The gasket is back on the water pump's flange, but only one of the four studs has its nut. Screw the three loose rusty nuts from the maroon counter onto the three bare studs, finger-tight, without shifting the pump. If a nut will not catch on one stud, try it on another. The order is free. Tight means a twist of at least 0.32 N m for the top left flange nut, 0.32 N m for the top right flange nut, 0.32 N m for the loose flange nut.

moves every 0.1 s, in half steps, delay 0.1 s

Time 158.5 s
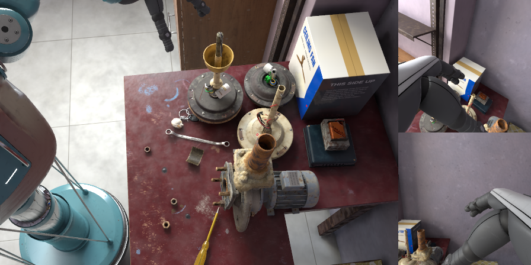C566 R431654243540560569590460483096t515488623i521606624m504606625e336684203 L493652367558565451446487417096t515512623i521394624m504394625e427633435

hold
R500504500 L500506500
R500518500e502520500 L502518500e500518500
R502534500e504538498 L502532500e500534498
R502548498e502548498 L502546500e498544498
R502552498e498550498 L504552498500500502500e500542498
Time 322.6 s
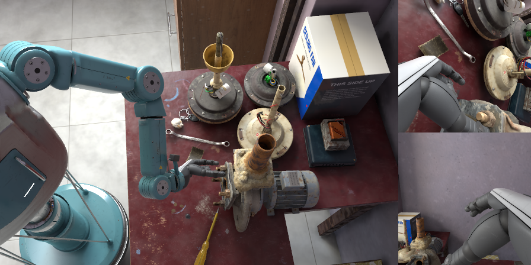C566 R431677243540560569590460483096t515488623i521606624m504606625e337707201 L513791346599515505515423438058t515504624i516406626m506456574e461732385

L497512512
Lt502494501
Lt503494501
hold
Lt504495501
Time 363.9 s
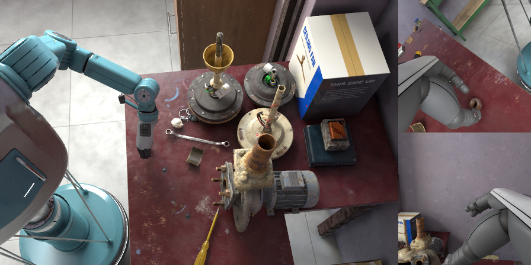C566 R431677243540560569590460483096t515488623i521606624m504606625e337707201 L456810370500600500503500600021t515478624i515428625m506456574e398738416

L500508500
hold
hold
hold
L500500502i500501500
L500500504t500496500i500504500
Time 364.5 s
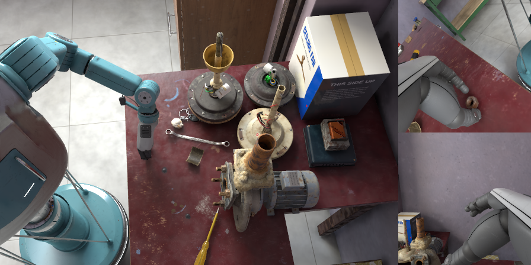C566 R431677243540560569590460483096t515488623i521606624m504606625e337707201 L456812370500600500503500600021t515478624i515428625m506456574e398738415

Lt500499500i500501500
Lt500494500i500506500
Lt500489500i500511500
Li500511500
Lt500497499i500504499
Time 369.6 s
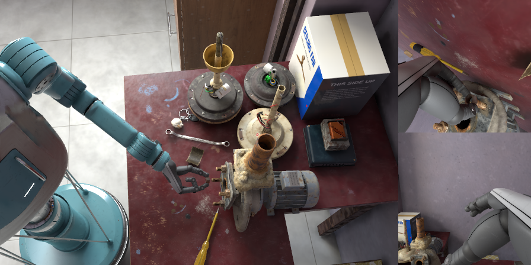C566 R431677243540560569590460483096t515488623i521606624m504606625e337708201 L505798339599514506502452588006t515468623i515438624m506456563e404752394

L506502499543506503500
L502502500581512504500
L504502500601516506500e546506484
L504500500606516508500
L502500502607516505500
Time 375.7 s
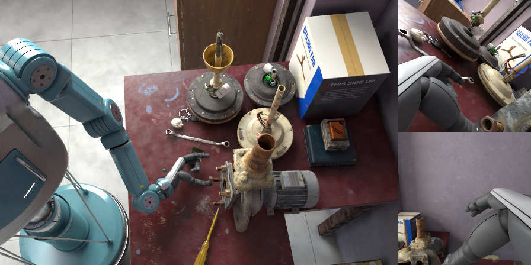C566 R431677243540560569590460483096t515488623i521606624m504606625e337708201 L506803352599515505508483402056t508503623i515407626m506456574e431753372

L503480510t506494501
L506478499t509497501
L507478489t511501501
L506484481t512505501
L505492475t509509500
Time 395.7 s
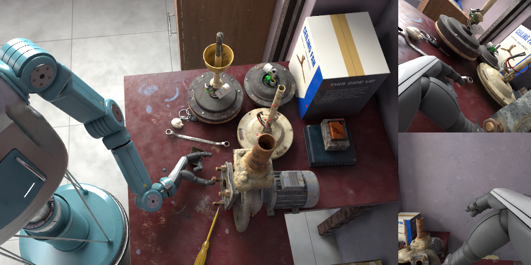C566 R431677243540560569590460483096t515488623i521606624m504606625e337708201 L508804352599515505508483402057t510503623i515407626m506456574e432753370

Lt504494501
Lt505495501
Lt506496501
Lt507497501
L501494506t507498501
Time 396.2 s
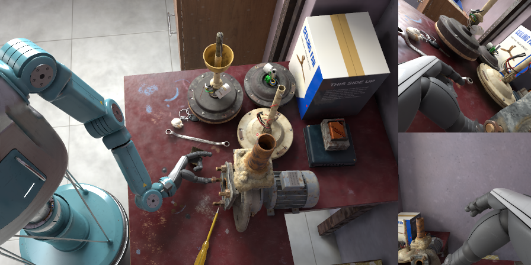C566 R431677243540560569590460483096t515488623i521606624m504606625e337708201 L508804352599515505508484402052t511498624i515407626m506456574e432753370

L501488512t507499501
L503482512t508500501
L504476503t508502500
L505476493t508505500
L504482483t505507499
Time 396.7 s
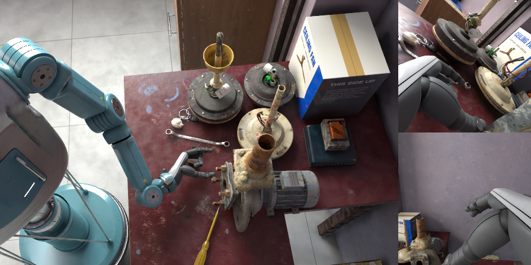C566 R431677243540560569590460483096t515488623i521606624m504606625e337707201 L508800354599515505508484402048t518494625i515407626m506456574e433752375

L503490477t500506499
L501498476t496503500
L499508478t494502500
L498514482t495500500
L499520490t495500500
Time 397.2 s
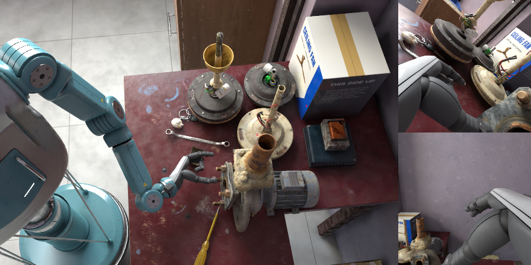C566 R431677243540560569590460483096t515488623i521606624m504606625e337708201 L509799348599515506508483402055t519501625i515407626m506456574e433753369

L496524500
L497520510t496498500
L496516519
L497508525t498494500
L499500528t500493500
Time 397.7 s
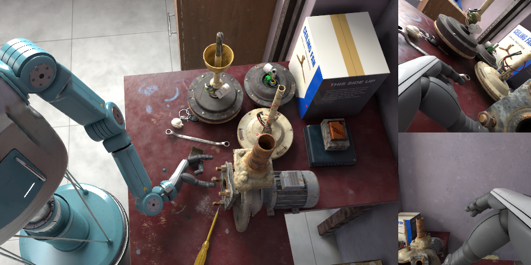C566 R431677243540560569590460483096t515488623i521606624m504606625e337708201 L508804350599515505508483402059t512505624i515407626m506456574e433753368

L501490524t502492501
L502480518t505493501
L505476507t507495501
L507476495t509499501
L506480483t509504500
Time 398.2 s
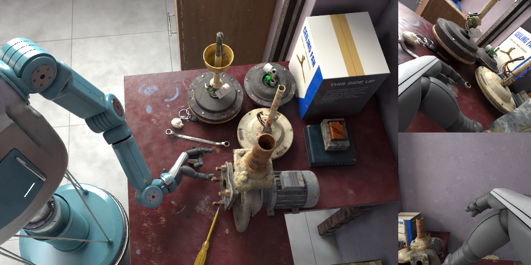C566 R431677243540560569590460483096t515488623i521606624m504606625e337707201 L508801354599515505508484402046t511493624i515407626m506456574e433752374

L505486477t507507500
L503496473t504509500
L501506474t500510499
L500514480t498507499
L499520488t496505499
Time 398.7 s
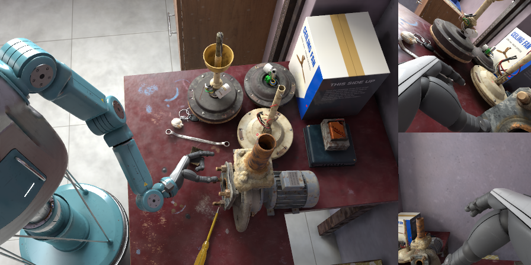C566 R431677243540560569590460483096t515488623i521606624m504606625e337708201 L509799349599515505508483402054t520500624i515407626m506456574e434752369

L496524498t495503500
L497520510t496501500
L496514519t496498500
L497508525t497495501
L501498524t499494501
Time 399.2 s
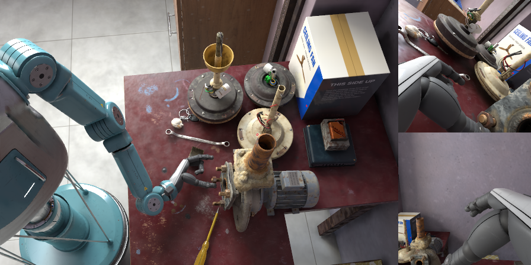C566 R431677243540560569590460483096t515488623i521606624m504606625e337708201 L508804350599515505508483402060t513506623i515407626m506456574e433753368

L501490524t502493501
L502482520t505491502
L505474509t508491502
L508472497t511494502
L509474487t516496502
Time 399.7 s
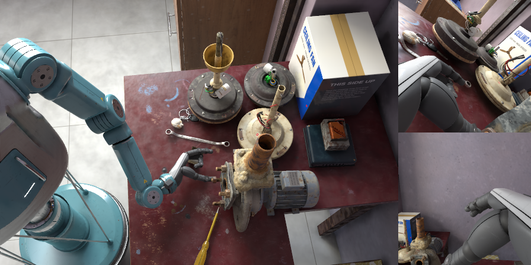C566 R431677243540560569590460483096t515488623i521606624m504606625e337708201 L508802354599516505508485401052t503498623i515407626m506456574e433752374

L510478479t520501501
L511488471t520508501
L504502469t512512499
L501514476t503511499
L499518490t495506499
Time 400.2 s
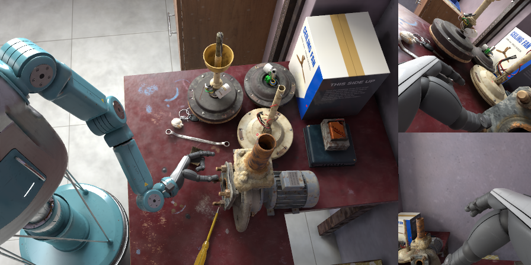C566 R431677243540560569590460483096t515488623i521606624m504606625e337708201 L510799348599515505508483402051t525497625i515407626m506456574e434752369

L496520500t491502500
L497520510t491500500
L498518518t491497500
L497510525t492494501
L497500529t494492501
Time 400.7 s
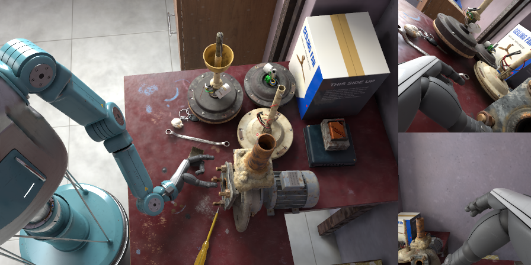C566 R431677243540560569590460483096t515488623i521606624m504606625e337708201 L509804349599515505507483402060t515506624i515407626m506456574e433753368

L501488526t499492501
L502480520t502492501
L505476507t506494501
L505476495t508497501
L506480485t510502501
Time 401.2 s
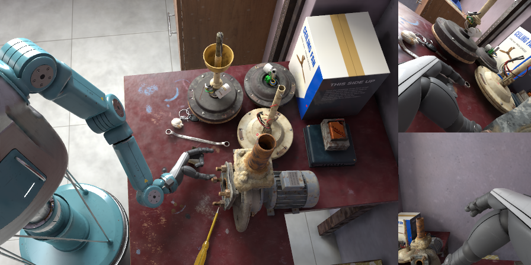C566 R431677243540560569590460483096t515488623i521606624m504606625e337708201 L509801354599515505508484402047t508493624i515407626m506456574e433752374

L505486477t509506500
L505494471t507510500
L503506471t503512499
L499516478t498511499
L497522488t496508499
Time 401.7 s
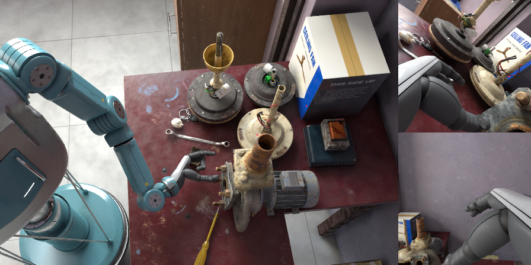C566 R431677243540560569590460483096t515488623i521606624m504606625e337708201 L510799349599515505508483402053t521499625i515407626m506456574e434752369

L496522498t495504499
L497520508t495501500
L498514518t496499500
L499508522t497497500
L498504520t498494501
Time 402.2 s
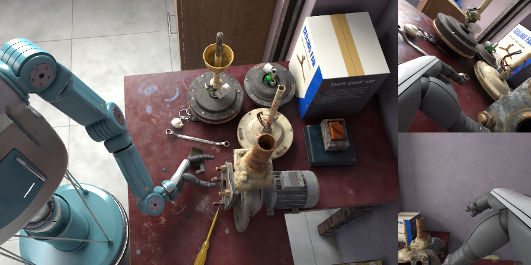C566 R431677243540560569590460483096t515488623i521606624m504606625e337708201 L509804350599515505508483402062t515508623i515407626m506456574e434753368

L500500514t500492501
Lt502492501
Lt504492501
Lt505493501
Lt506494501
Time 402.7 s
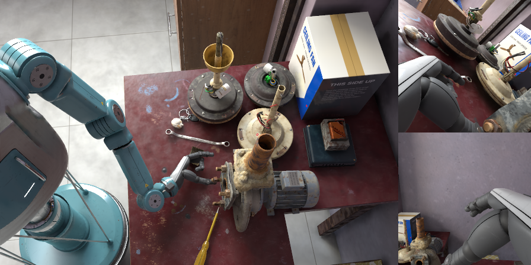C566 R431677243540560569590460483096t515488623i521606624m504606625e337708201 L509805352599515505508484402055t511501624i515407626m506456574e433753369

Lt506495501
Lt507496501
L500496502t507498501
L499490508t507499501
L500484514t508500501
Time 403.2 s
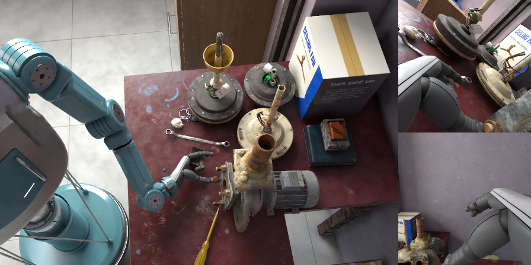C566 R431677243540560569590460483096t515488623i521606624m504606625e337708201 L509804352599515505508484402050t512497624i515407626m506456574e433753370

L503478508t509502501
L504476498t508505500
L502482486t505507499
L504488481t501506499
L503496477t498505499
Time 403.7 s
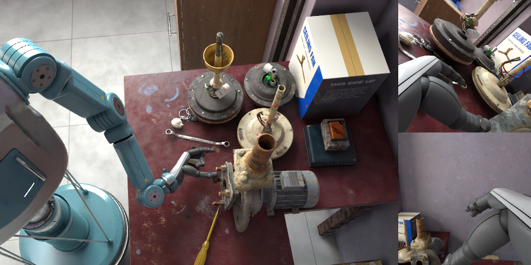C566 R431677243540560569590460483096t515488623i521606624m504606625e337708201 L510799353599515505508483402051t522497625i515407626m506456574e434752373

L501504476t496504499
L500510480t495501500
L496518486t495499500
L496522497t495498500
L497522506t496497500
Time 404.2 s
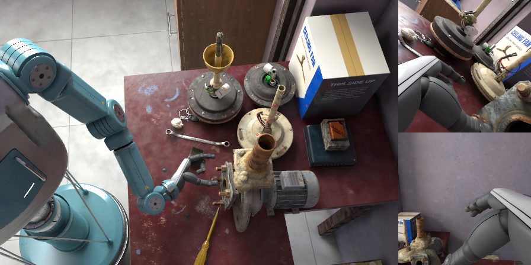C566 R431677243540560569590460483096t515488623i521606624m504606625e337708201 L510801348599515505508483402056t517502624i515407626m506456574e434752367

L498518516
L497512523t496495501
L497502527t498494501
L499494526t500493501
L503484522t503493501
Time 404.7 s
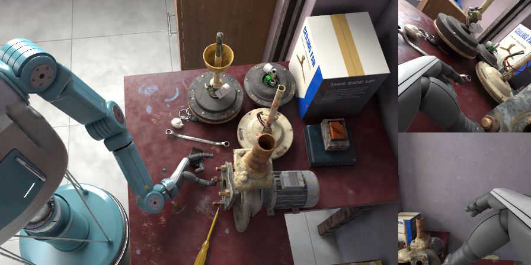C566 R431677243540560569590460483096t515488623i521606624m504606625e337708201 L509804352599515505508483402057t510503624i515407626m506456574e433753370

L504478514t506494501
L506474501t508497501
L507478487t510501501
L506484479t509505500
L505492473t506508500
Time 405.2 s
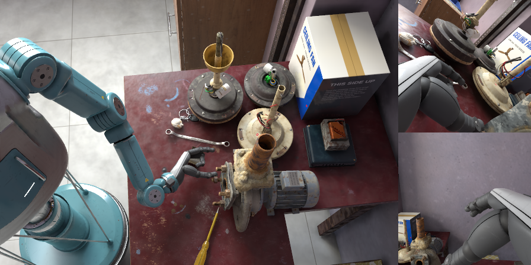C566 R431677243540560569590460483096t515488623i521606624m504606625e337707201 L510799353599515506508484402045t516491625i515407626m506456574e434752373

L503502471t502510499
L499512474t498510499
L496520484t496508499
L498520496t495504499
L497522506t495502499
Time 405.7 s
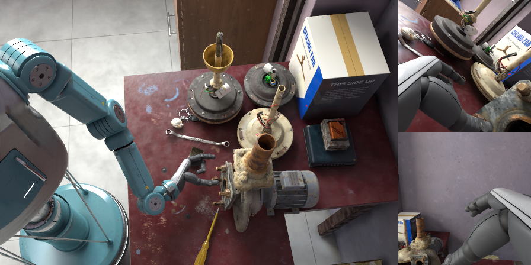C566 R431677243540560569590460483096t515488623i521606624m504606625e337708201 L510801348599515505508483402058t520504624i515407626m506456574e434752367

L498518514t496499500
L496510521t497497500
L497504527t497495500
L499494526t498493501
L503484522t502493501
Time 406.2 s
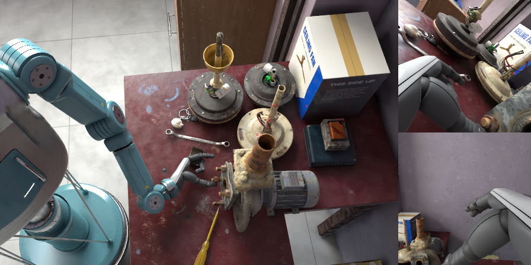C566 R431677243540560569590460483096t515488623i521606624m504606625e337708201 L509804352599515505508483402058t511505623i515407626m506456574e434753370

L503476512t505494501
L506474503t509495501
L507476489t512499501
L506482479t512505501
L505490471t508508500
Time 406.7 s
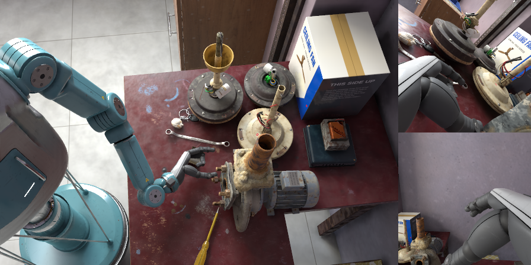C566 R431677243540560569590460483096t515488623i521606624m504606625e337707201 L510799353599515506508484402045t515491625i515407626m506456574e434752373

L504500469t503510500
L501512476t499510499
L498520484t497507499
L498520496t496503500
L495522505t495500500
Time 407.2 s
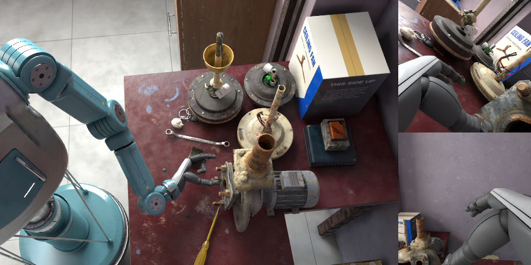C566 R431677243540560569590460483096t515488623i521606624m504606625e337708201 L510801348599515505508483402057t520503624i515407626m506456574e435752367

L496518515t495498500
L498510520t496496500
L499502526t496494501
L499494528t498492501
L503484522t502492501
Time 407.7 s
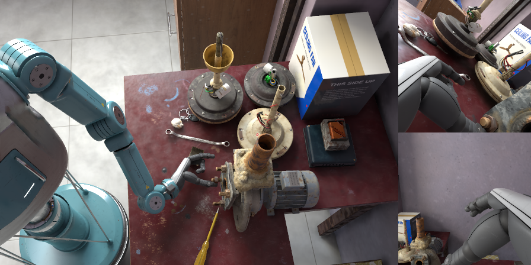C566 R431677243540560569590460483096t515488623i521606624m504606625e337708201 L510804352599515505508483402060t510506623i515407626m506456574e434752370

L504478514t506491502
L506474501t509494502
L507476489t511498501
L506482479t511504500
L505490473t508507500
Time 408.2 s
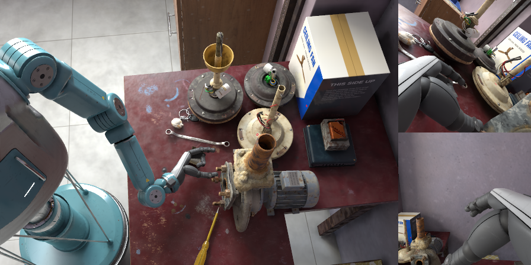C566 R431677243540560569590460483096t515488623i521606624m504606625e337707201 L510800353599515506508484402044t515491625i515407626m506456574e434752373

L503500471t504510499
L501510474t500511499
L498520484t497509499
L498522496t495506499
L495522507t494503499
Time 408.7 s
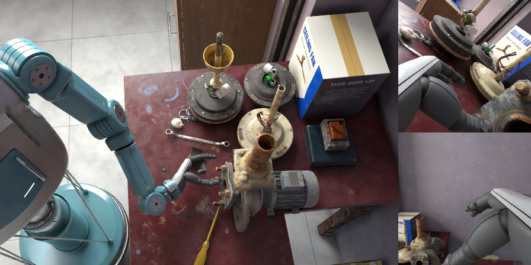C566 R431677243540560569590460483096t515488623i521606624m504606625e337708201 L511801348599515505508483402057t521503624i515407626m506456574e435752367

L498518514t494500500
L498510520t496498500
L499504522t496495501
L500502518t498493501
L499500510t501492501
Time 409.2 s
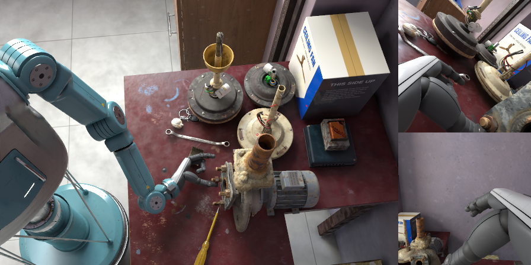C566 R431677243540560569590460483096t515488623i521606624m504606625e337708201 L510805351599515505508483402061t511507623i515407626m506456574e434752368

Lt504492501
Lt505492501
hold
Lt506495501
Lt507496501
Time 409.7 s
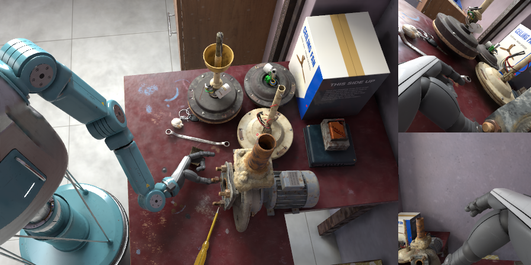C566 R431677243540560569590460483096t515488623i521606624m504606625e337708201 L510805352599515505508484402053t511499624i515407626m506456574e434752369

L500498502t507497501
L501492508t507498501
L501484512t507499501
L503478510t508501501
L504476500t508504500
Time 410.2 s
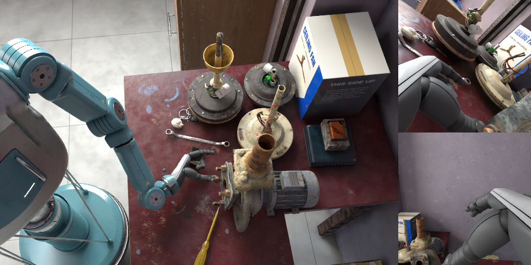C566 R431677243540560569590460483096t515488623i521606624m504606625e337707201 L510803354599515505508484402047t513493625i515407626m506456574e434752373

L505480487t506506500
L504486481t502507499
L503494477t499507499
L501502476t496505499
L500510480t495501500
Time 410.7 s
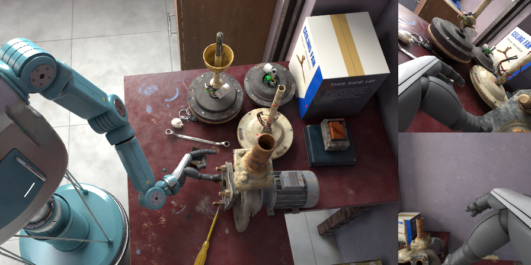C566 R431677243540560569590460483096t515488623i521606624m504606625e337708201 L511799350599515505508483402054t521501625i515407626m506456574e435752371

L498516486t495499500
L496522497t495498500
L495524505t496498500
L496518515t496497500
L497512523t496495500
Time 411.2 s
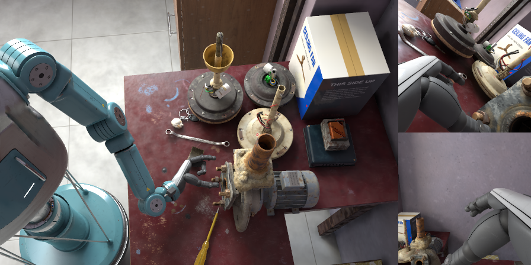C566 R431677243540560569590460483096t515488623i521606624m504606625e337708201 L510803348599515505508483402058t516504624i515407626m506456574e435752366

L499504526
L501494526t500493501
L503486522t503493501
L504478514t505494501
L504474503t508496501
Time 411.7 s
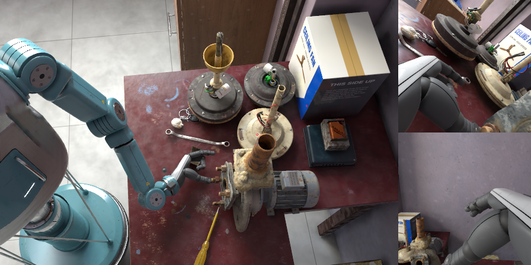C566 R431677243540560569590460483096t515488623i521606624m504606625e337708201 L510803353599516505508484402052t507498624i515407626m506456574e434752372

L505476491t510500501
L506482479t510504501
L505490473t507507500
L505500471t503510500
L501510476t499511499
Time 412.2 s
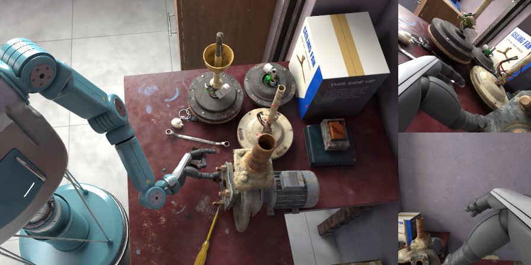C566 R431677243540560569590460483096t515488623i521606624m504606625e337707201 L511799351599515506508483402046t521493625i515407626m506456574e435752371

L498520482t496510499
L495524493t494507499
L497522504t495503499
L498518514t495500500
L498510520t497498500
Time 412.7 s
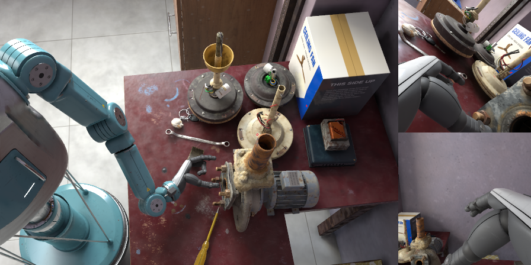C566 R431677243540560569590460483096t515488623i521606624m504606625e337708201 L511804349599515505508483402060t516506624i515407626m506456574e435752366

L497504525t498496500
L499494524t499493501
L501486522t502492501
L504478514t505492501
L506474503t508493502
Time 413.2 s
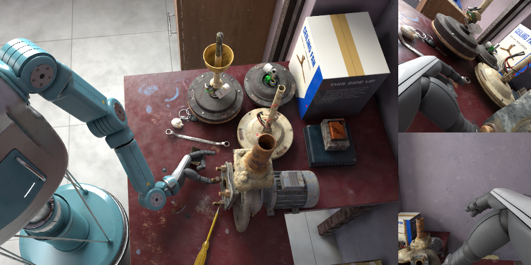C566 R431677243540560569590460483096t515488623i521606624m504606625e337708201 L510803353599516505508484402057t506503623i515407626m506456574e434752372

L507474493t513495502
L508476485t518497502
L507480477t521500502
L509486473t524503502
L509494473t526508502
